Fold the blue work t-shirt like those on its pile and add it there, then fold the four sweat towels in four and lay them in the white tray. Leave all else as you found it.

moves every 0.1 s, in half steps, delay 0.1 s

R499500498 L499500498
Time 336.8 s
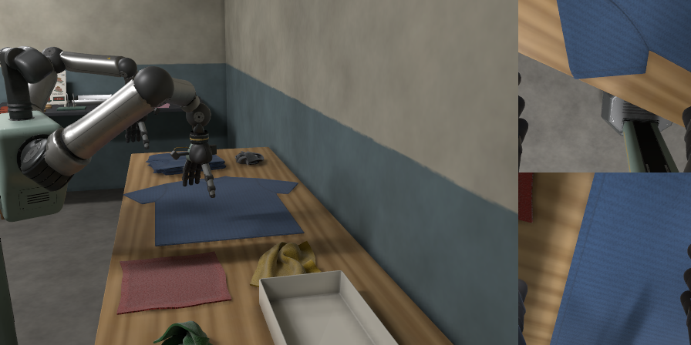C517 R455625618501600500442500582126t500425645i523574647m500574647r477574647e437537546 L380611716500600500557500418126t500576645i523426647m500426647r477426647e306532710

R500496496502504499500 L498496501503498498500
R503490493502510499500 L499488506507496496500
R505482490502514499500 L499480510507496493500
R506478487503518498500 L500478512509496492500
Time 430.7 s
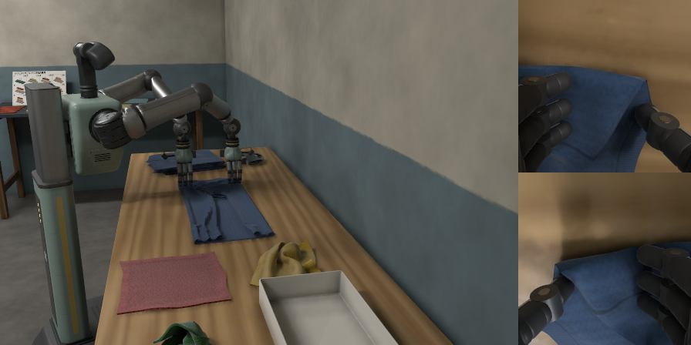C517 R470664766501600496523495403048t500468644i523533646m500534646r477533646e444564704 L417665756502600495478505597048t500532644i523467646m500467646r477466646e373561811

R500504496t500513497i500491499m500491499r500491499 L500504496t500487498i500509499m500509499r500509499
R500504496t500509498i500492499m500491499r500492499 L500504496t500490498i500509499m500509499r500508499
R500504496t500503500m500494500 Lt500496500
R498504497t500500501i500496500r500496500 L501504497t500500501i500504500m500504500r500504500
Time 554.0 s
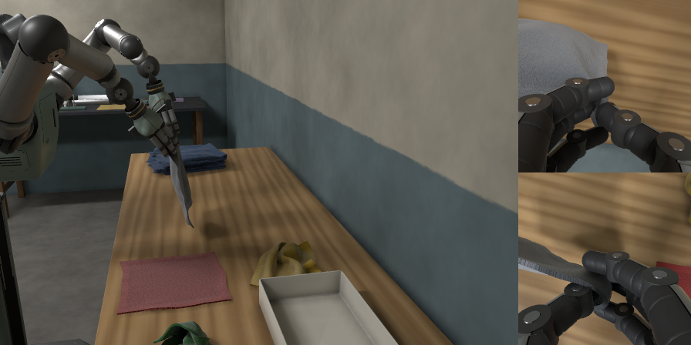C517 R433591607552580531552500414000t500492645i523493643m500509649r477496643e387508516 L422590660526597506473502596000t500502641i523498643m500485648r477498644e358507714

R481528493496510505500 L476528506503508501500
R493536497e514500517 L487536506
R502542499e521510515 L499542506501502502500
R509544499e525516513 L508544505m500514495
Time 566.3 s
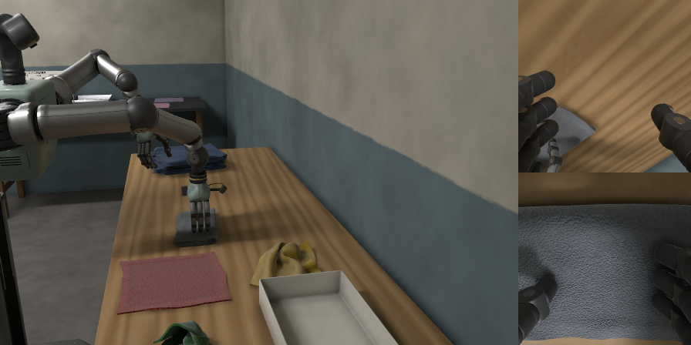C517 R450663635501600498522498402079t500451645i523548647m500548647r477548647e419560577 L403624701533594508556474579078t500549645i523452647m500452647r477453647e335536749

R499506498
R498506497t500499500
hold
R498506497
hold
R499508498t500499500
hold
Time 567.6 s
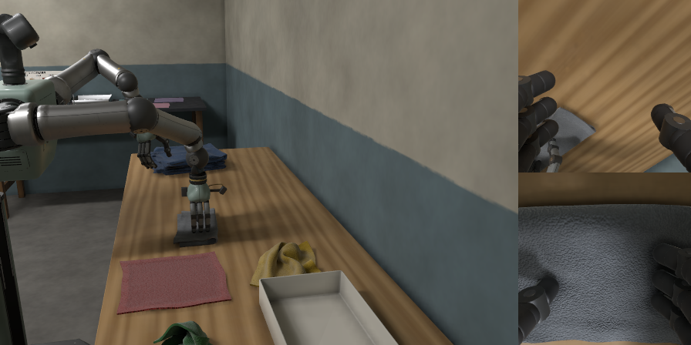C517 R450664635501600498522498402074t500454645i523546646m500546646r477546646e419561577 L403624701533594508556474579078t500549645i523452647m500452647r477453647e335536749

Rt500516498i500490500m500490500r500490500
R496508498t500510499i500492500m500492500r500492500
Rt500502500i500496500m500496500r500496500
Rt500493501i500501500m500502500r500501500
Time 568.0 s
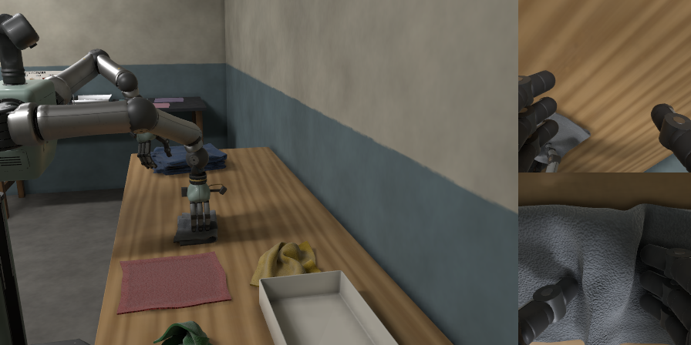C517 R450664635501600498522497402049t500470644i523536646m500536646r477536646e419561577 L403624701533594508556474579078t500549645i523452647m500452647r477453647e335536749

Rt500488501i500504500m500505500r500505500
Rt500487501i500505500
Rt500488501i500505500m500505500r500505500
Rt500490501i500505501m500504501r500504501
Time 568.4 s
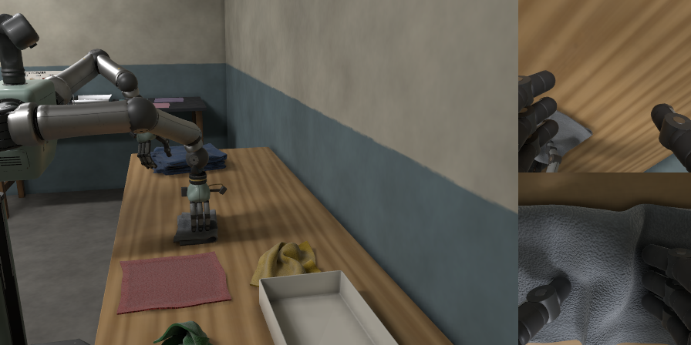C517 R450664636501600498522498402060t500461644i523539646m500539646r477539646e419561578 L403625701533594508556474579078t500549645i523452647m500452647r477453647e335536749

Rt500492501m500504501r500504501
Rt500499501i500500501m500500501r500499501
Rt500506500i500497500m500497500r500497500
R498506497t500513498i500493499m500493499r500493499
Rt500520497i500490499m500490499r500490499
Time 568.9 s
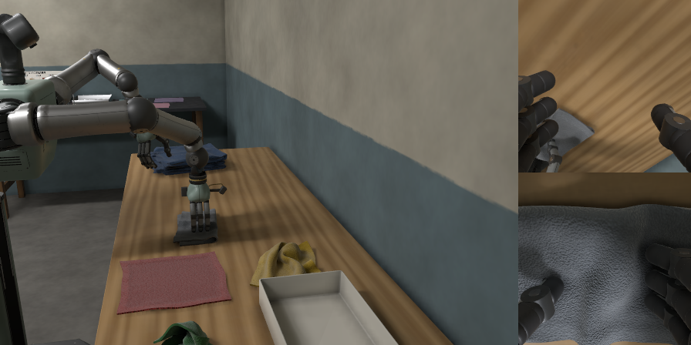C517 R450664636501600498522498402067t500457645i523541647m500541647r477541647e419561577 L403624701533594508556474579078t500549645i523452647m500452647r477453647e335536749

R498508497t500519497i500490499m500490499r500490499
Rt500514498i500491499m500491499r500491499
Rt500507499i500493500
Rt500500501i500497500m500497500r500497500
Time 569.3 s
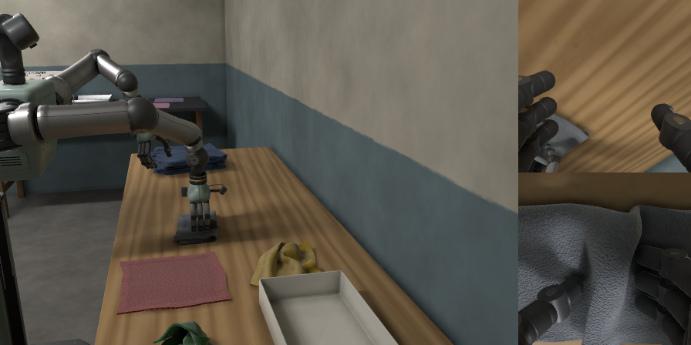C517 R450664635501600498522497402039t500475643i523532646m500531646r477532646e419561577 L403624701533594508556474579078t500549645i523452647m500452647r477453647e335536749

Rt500492502i500502501m500502501r500502501
Rt500488502i500505501m500505501r500504501
Rt500488502i500505501m500505501r500505501
Rt500489502i500505501m500505501r500505501
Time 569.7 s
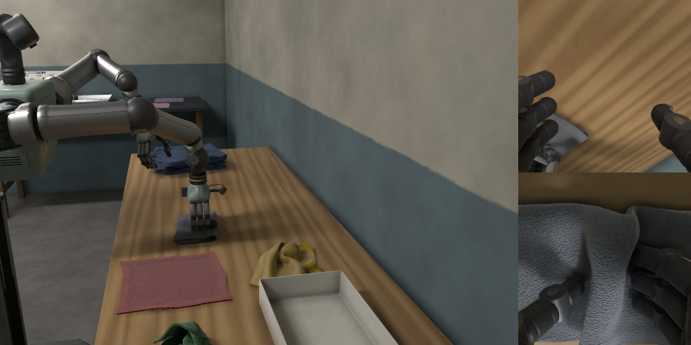C517 R450664635501600498522497402040t500473643i523530646m500530646r477530646e419561578 L403624701533594508556474579078t500549645i523452647m500452647r477453647e335536749

Rt500490501i500505501m500505501r500505501
Rt500492501
Rt500498501i500500501m500500501r500500501
Rt500505500i500498500m500498500r500498500
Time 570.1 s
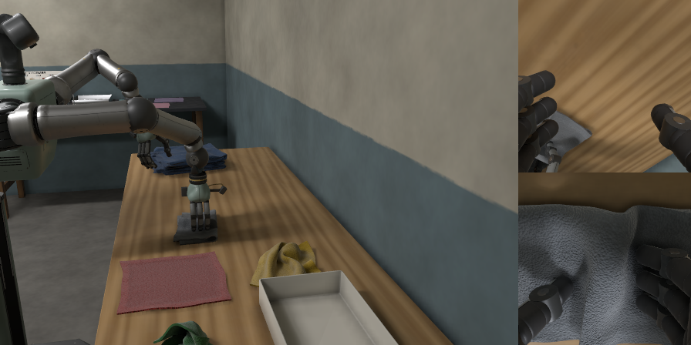C517 R450664636501600498522498402052t500464645i523534647m500534646r477534647e419561577 L403624701533594508556474579078t500549645i523452647m500452647r477453647e335536749

Rt500512498i500494499m500494499r500494499
Rt500519496i500491498m500491498r500491498
Rt500518495i500490498m500491498r500490498
Rt500514497i500491499m500492499r500491499
